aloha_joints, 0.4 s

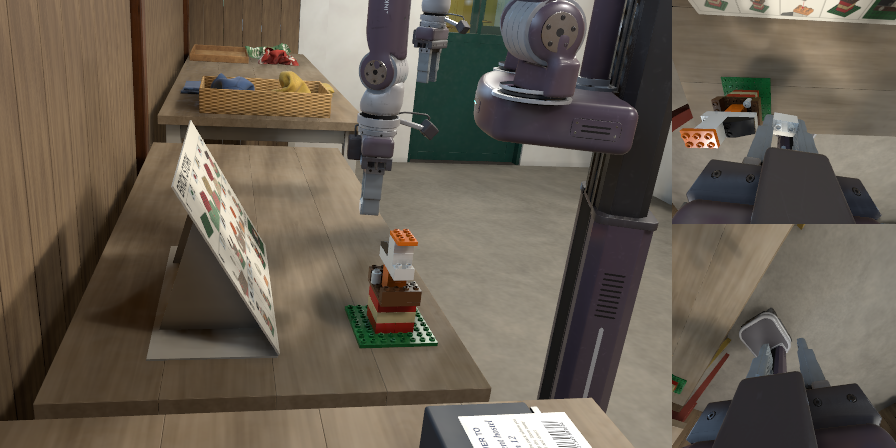R joints 38 -3 35 115 0 32 -18, 286 -362 323, 0 0 -100, -33 -94 0, 37. L joints 23 26 32 121 -36 -1 27, 300 290 183, 1 -1 -100, 25 -97 1, 31. Torso joints 800. Base. Camera 142 1306 525, 19 -92 -35, -97 -23 7
[0.410, 0.461, 0.566, 2.120, -0.631, -0.019, 0.469, 0.33, 0.659, -0.044, 0.613, 2.008, 0.003, 0.559, -0.321, 0.40, 0.800, 0.000, 0.000, 0.000]

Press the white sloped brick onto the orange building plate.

[0.621, 0.535, 0.263, 2.346, -1.130, -0.004, -0.043, 0.22, 0.658, -0.045, 0.613, 2.009, 0.002, 0.558, -0.320, 0.40, 0.800, 0.000, 0.000, 0.000]
